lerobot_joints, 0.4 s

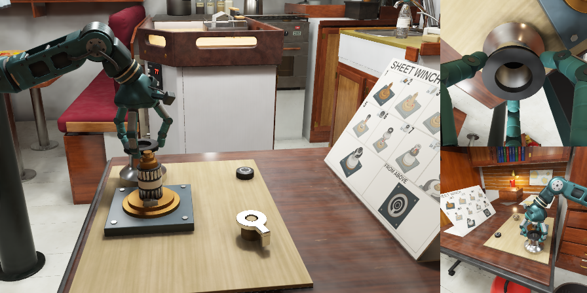R joints -10 -5 115 13 -72 160, 402 79 94, 0 0 -100, -87 -49 0, 72, tips 0 -44 152, 38 22 153, -39 23 153. Torso joints 757. Base. Camera 630 -761 417, -5 93 -36, 100 6 -1
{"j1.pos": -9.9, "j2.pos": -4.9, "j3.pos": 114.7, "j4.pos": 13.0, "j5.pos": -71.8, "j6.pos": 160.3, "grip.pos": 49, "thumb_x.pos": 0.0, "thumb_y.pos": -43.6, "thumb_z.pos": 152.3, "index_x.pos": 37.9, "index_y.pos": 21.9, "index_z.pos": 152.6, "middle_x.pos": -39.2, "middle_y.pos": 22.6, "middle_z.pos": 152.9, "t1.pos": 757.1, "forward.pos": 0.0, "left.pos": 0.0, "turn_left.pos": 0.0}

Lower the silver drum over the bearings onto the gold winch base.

{"j1.pos": -9.9, "j2.pos": -4.6, "j3.pos": 116.2, "j4.pos": 12.9, "j5.pos": -73.5, "j6.pos": 160.7, "grip.pos": 36, "thumb_x.pos": 0.0, "thumb_y.pos": -14.0, "thumb_z.pos": 143.1, "index_x.pos": 3.2, "index_y.pos": 1.4, "index_z.pos": 137.4, "middle_x.pos": -3.2, "middle_y.pos": 1.6, "middle_z.pos": 136.9, "t1.pos": 757.2, "forward.pos": 0.0, "left.pos": 0.2, "turn_left.pos": 0.0}
